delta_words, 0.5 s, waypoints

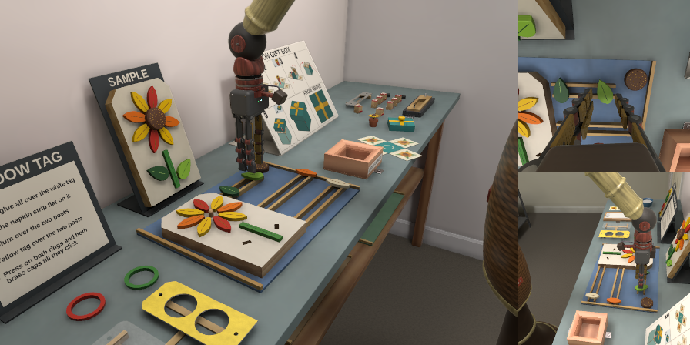R -24 396 897, 1 100 -1, 51 0 86, 42. Camera 465, -1 43 90, 100 3 0

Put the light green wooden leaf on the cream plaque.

R left 1 down 7 away 5 tipaway 1
